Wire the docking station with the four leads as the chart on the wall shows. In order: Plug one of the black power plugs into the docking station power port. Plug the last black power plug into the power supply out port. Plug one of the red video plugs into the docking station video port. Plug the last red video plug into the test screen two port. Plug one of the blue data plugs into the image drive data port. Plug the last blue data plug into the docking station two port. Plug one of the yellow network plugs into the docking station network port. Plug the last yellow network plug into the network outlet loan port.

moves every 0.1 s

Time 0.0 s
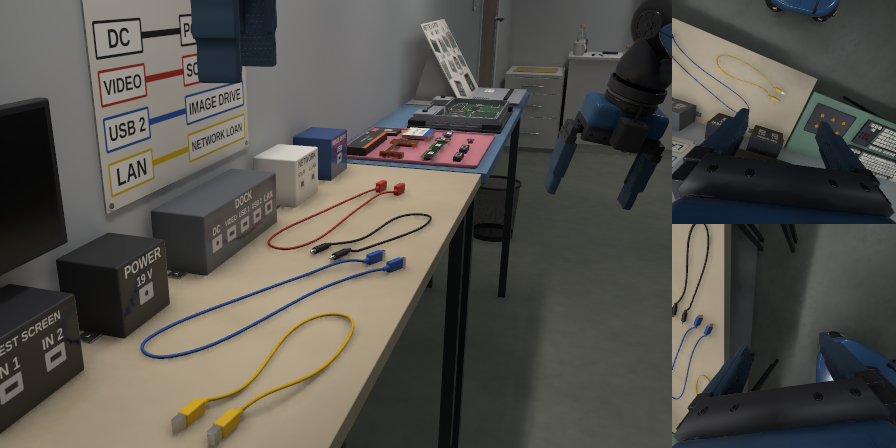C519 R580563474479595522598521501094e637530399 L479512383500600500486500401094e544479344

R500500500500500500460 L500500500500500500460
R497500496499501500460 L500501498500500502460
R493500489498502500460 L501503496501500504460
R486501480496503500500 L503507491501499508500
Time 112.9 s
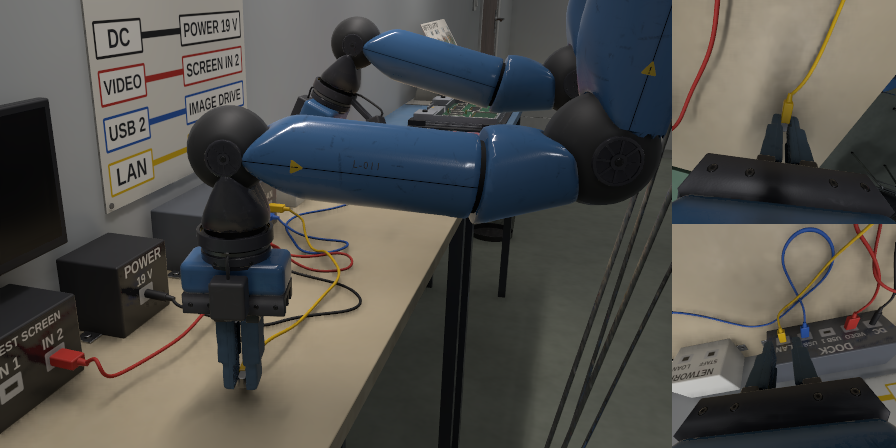C519 R481570522459591507470494405025e582529504 L473588401500600500600500491011e553530399

R525488484489495502500 L503475516503506501500
R523491485485494503500 L504481529506512502500
R517495486481494504500 L505490541509518503500
R514497486477494505500 L505495549511521503500
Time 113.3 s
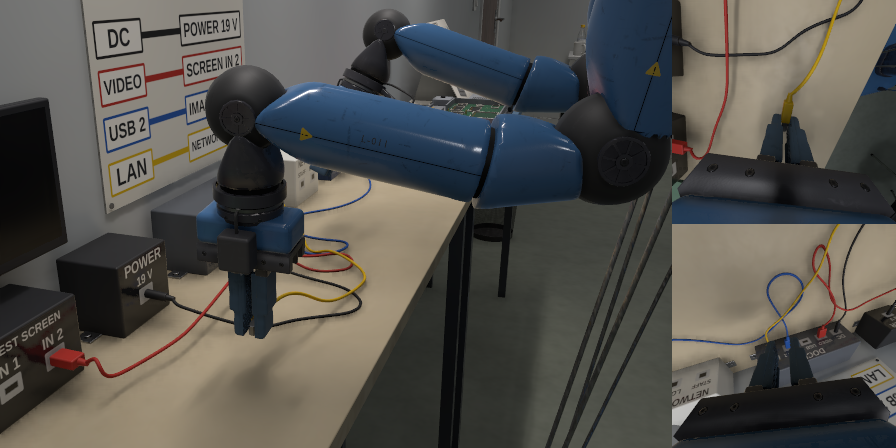C519 R490566516455587481479469407019e591530504 L475581416497599511595506470011e555530400

R512498487476493505500 L505495553512522503500
R511497489477493505500 L506494555512523504500
R511496489479494504500 L507494555512523505500
R510497491483496504500 L508494554512522505500
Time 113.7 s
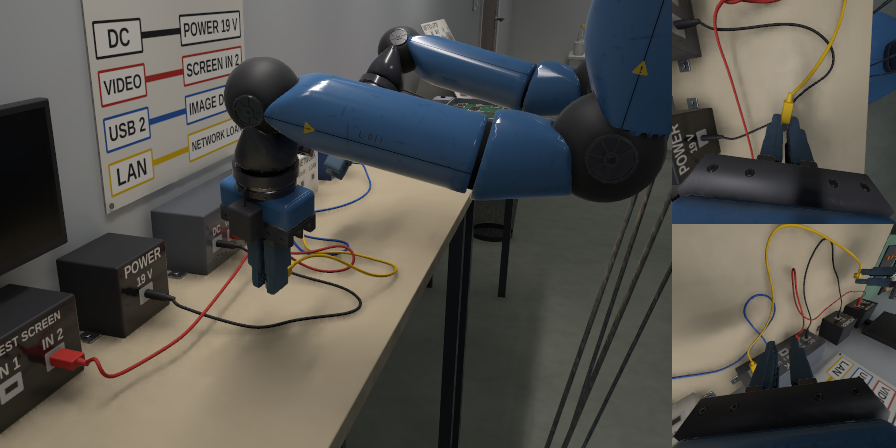C519 R495565511453572450491439421019e594530504 L477578440498596528579519442011e556530401

R508498493487496503500 L507493554512522506500
R505498495491497502500 L507493554512522507500
R502498497494498501500 L506493555513522508500
R501500499497499500500 L506493555513521509500
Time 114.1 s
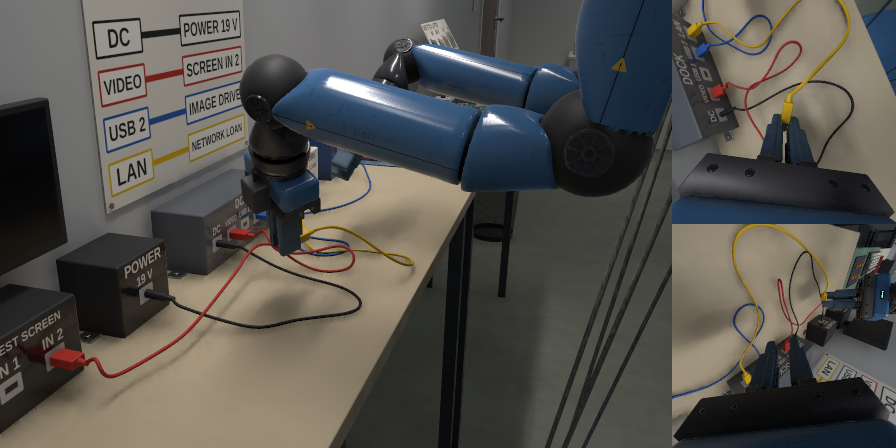C519 R497564509453564439495430429019e594531505 L480575464500589545553538424011e554530404

R501500500499500500500 L507493554513520510500
L507493554513520512500
L506492553513519512500
R500500500 L506493549512518511500
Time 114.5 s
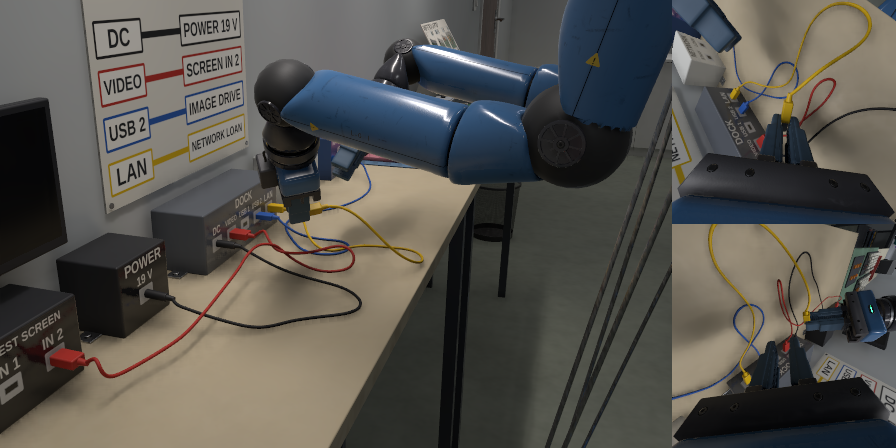C519 R498564509453564439495429429019e594531505 L483572487501580561521559422011e551529408

L505493545511516510500
L505495537509513509500
L504496529507511507500
L503497520505508505500
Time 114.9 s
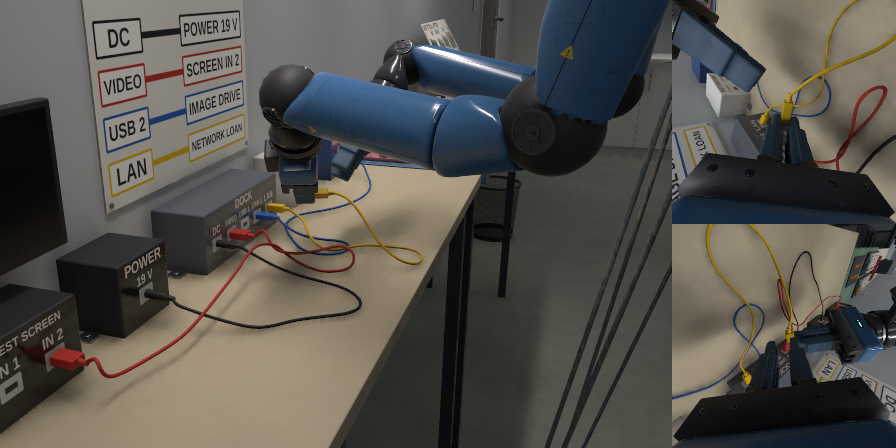C519 R497564509453564439495429429019e594531505 L485570502504572569499569428011e547527413

L502497513504505503500
L501498506
hold
hold
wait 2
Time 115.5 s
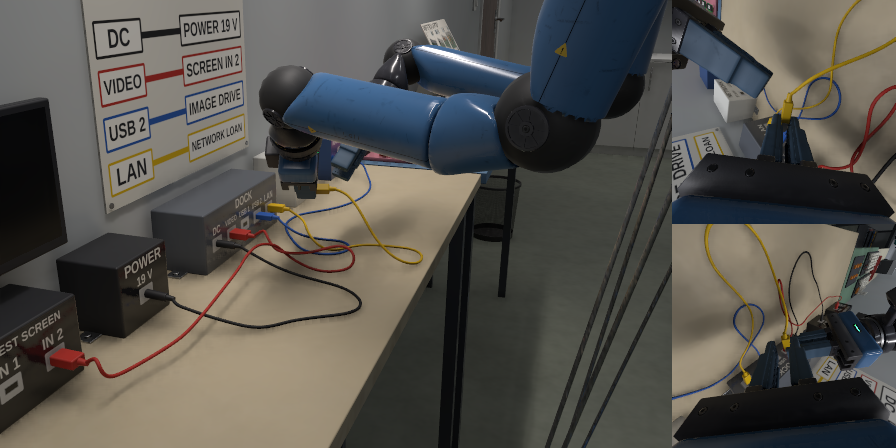C519 R497564509453564439495429429019e594531505 L485570505505570571495571430011e546527415

R498503496
R496506492 L500500500
R495508490501499499500
R494508491
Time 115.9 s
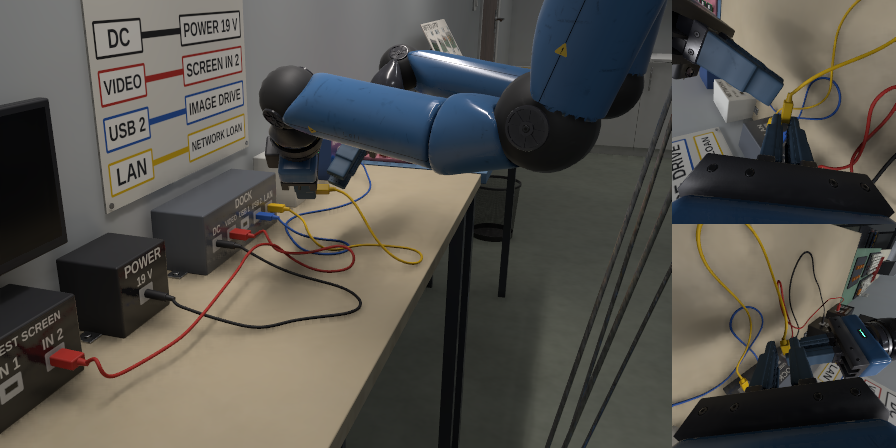C519 R495567506454565440495430429019e594530505 L485570505505570571495571430011e546527415

R494508492
R494507493
R495507493
R496505494
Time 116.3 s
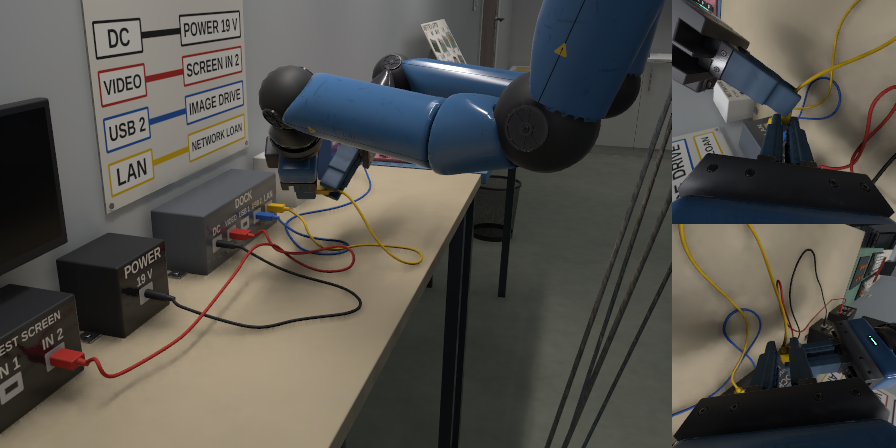C519 R493570502454565439495430429019e593530505 L485570505505570571495571430011e546527415

R498503497
hold
hold
R500499500500500500481
hold
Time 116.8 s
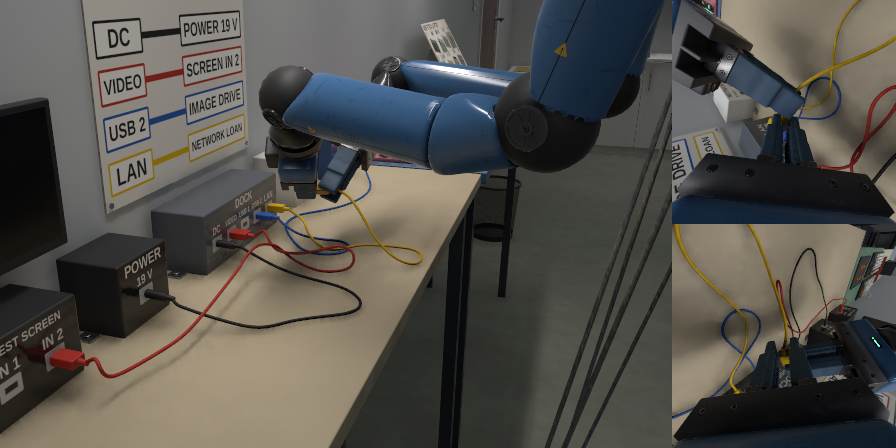C519 R493571502454565439495430429018e593530505 L485570505505570571495571430011e546527415

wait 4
L500500500500500500519
hold
hold
hold
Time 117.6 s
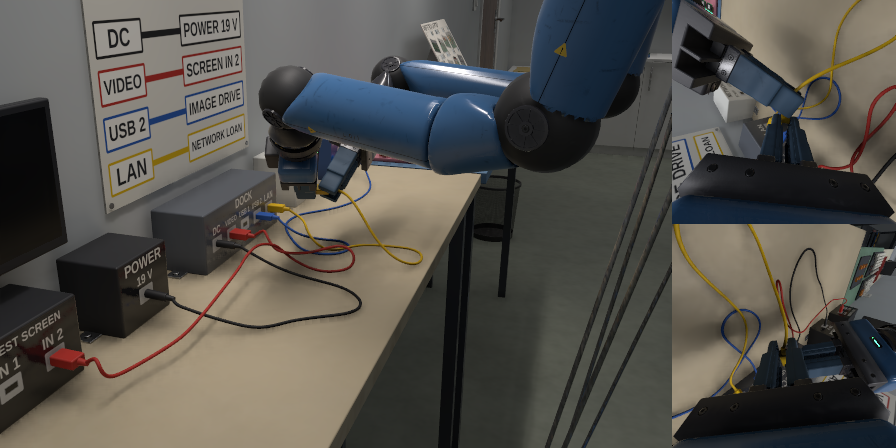C519 R493571502454565440495430429013e592530505 L485570505505570571495571430011e546527415

hold
hold
L500497497
L500492492
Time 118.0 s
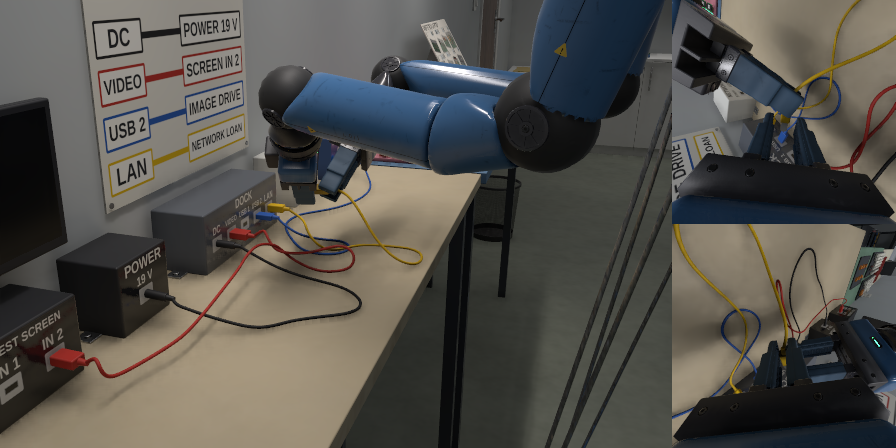C519 R493571502454565439495430429013e592530505 L485570505505570571495571430030e546527414

L499486485499500501510
L499481477498501502500
R500500502501500500500 L499482471495502506500
R501499508504501499500 L500488468490503511500
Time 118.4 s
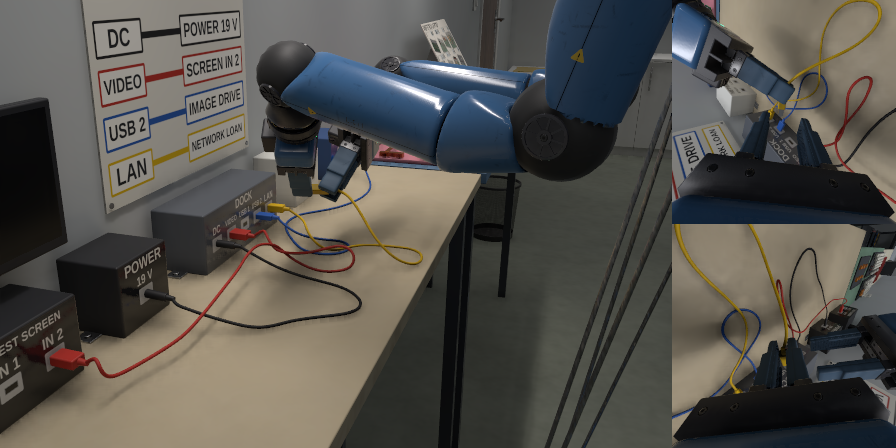C519 R493571502454565440495430428013e592530505 L485562495502573568491568427040e549528411

R501499516507502498500 L501493466485505514500
R502499523510503498500 L501496462482506517500
R502498532514505497500 L501498460481506518500
R503498540517506496500 L501501459480507517500
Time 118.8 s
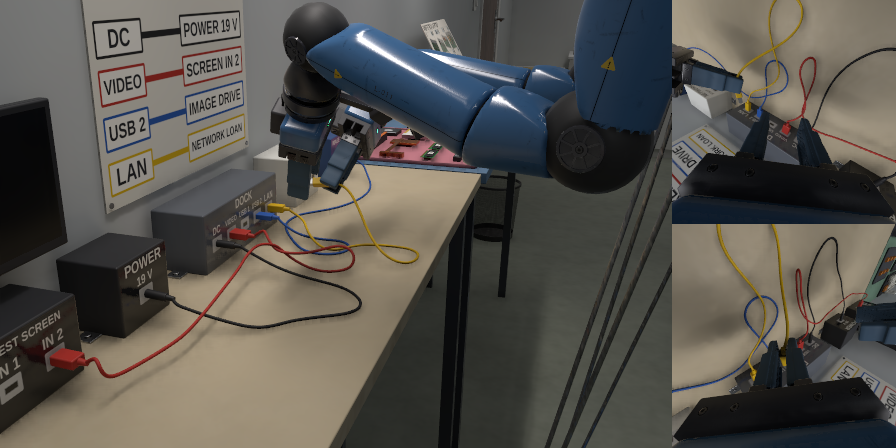C519 R493571513454575453489442419013e592530505 L485560478487587548472543414040e556530406

R503498546520506495500 L501503461481507516500
R503500552523507494500 L501505465483506514500
R504502553524508495500 L501505471485505512500
R504503549522508496500 L500504477487504509500
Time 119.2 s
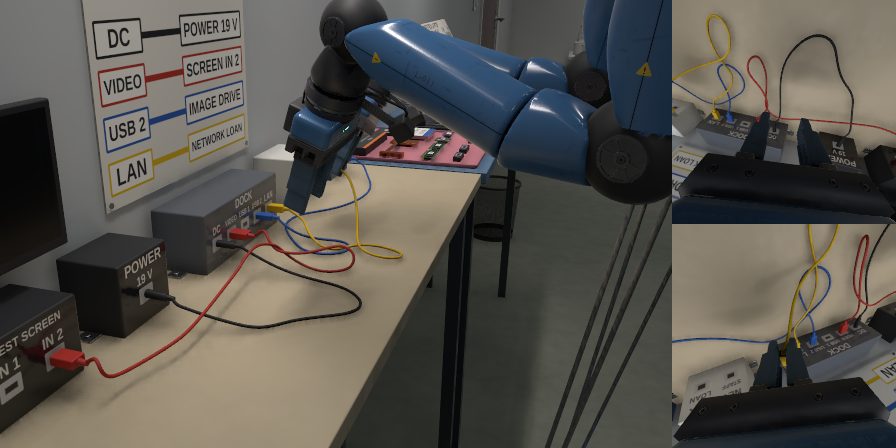C519 R494571534456588484477472407013e590530507 L486562463472592527457513410040e563531401

R503503542519506496500 L500503483490503507500
R502502535516505497500 L500503488494502505500
R502502525512504498500 L500502493497501503500
R502502516508503499500
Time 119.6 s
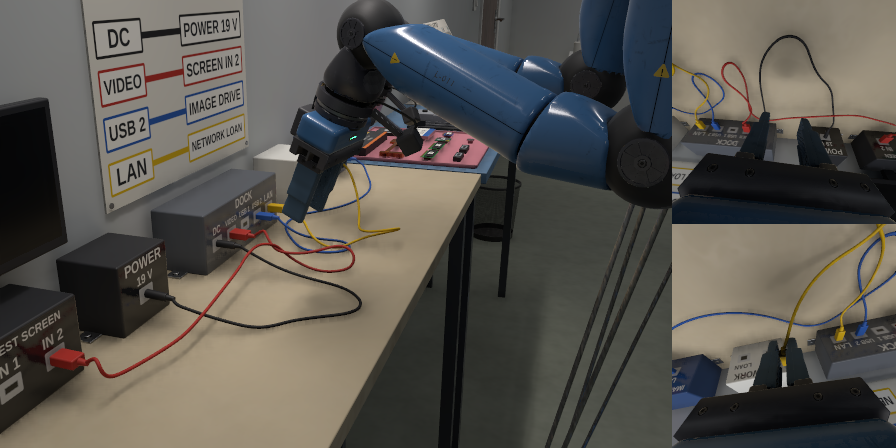C519 R495572550460591509469496405013e589530507 L486563457466592518454500411040e566531399

R501501510505501499500 L500499500499500500500
hold
L500500500
hold
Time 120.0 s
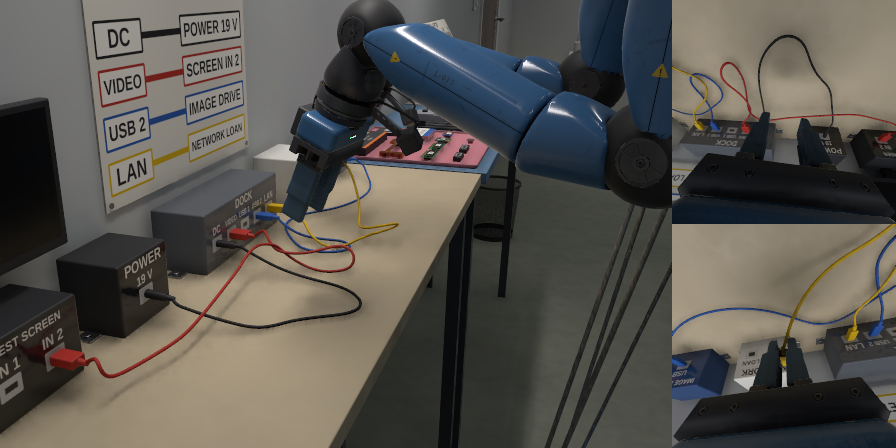C519 R495572553460591514468500405013e589530507 L486563457466592517454499411040e566531399

hold
hold
hold
hold
R501502507
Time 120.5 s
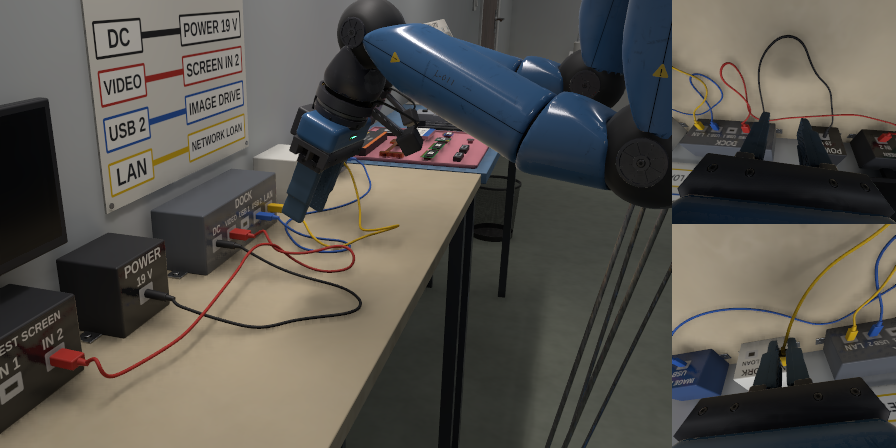C519 R496572553460591513468500405013e589530507 L486563457466592517454499411040e566531399

R503505514500501500500
R505507522
R506508528
R506508531
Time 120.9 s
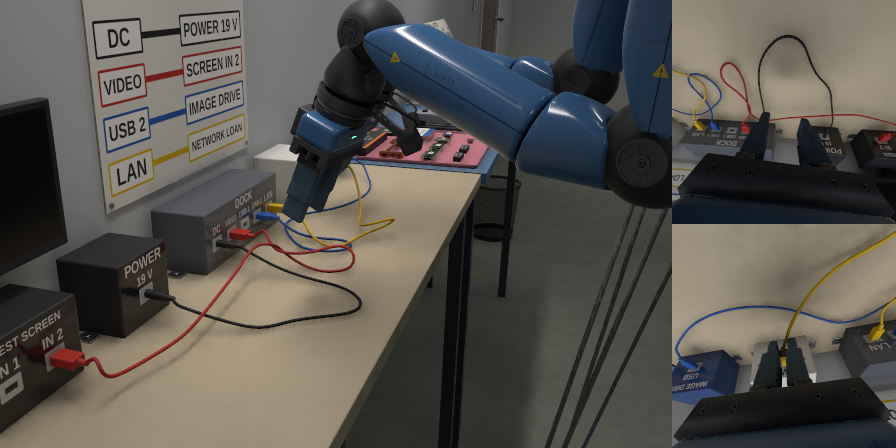C519 R497575563460591513467500406013e587529510 L486563457466592517454499411040e566531399

R506509529
R504511523
R501513515
R498514509
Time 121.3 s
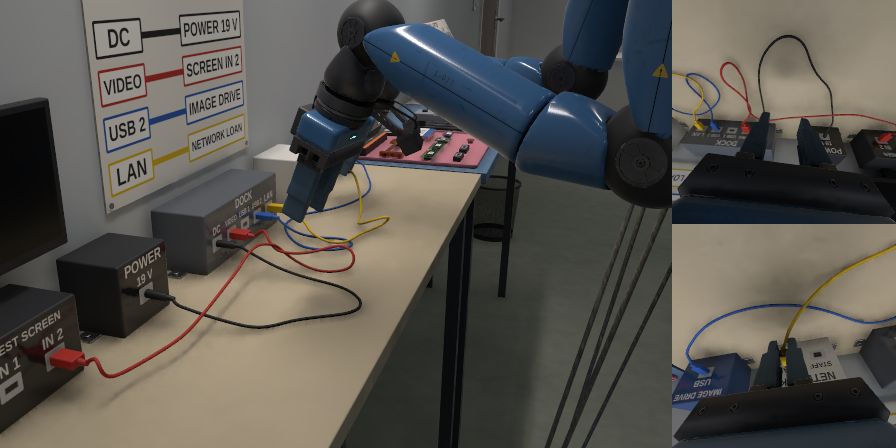C519 R498581572461591514467500406013e585528514 L486563457466592517454499411040e566531399

R496514504
R495513502
R494510502
R493505502
